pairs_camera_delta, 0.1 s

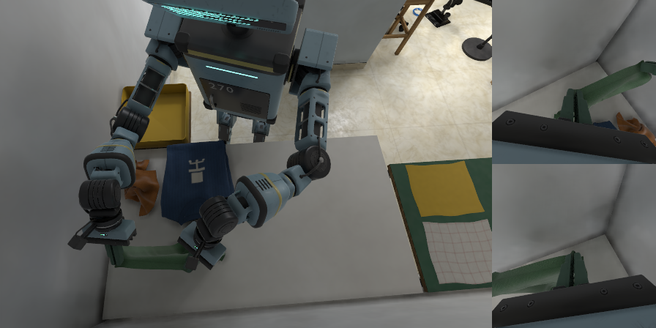R -352 260 656, -4 91 42, -100 -6 4, 4. L -153 276 652, -44 75 49, -79 -58 19, 4. Base. Camera 1114, 1 -35 -94

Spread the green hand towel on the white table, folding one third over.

R: position x=-1 y=-7 z=-17 rotation rx=-0.2 ry=-1.1 rz=+1.5 grip=-4 | L: position x=+3 y=-5 z=-18 rotation rx=-0.4 ry=+1.5 rz=-1.6 grip=-1 | base forward=+0 left=+0 turn_left=+0.0
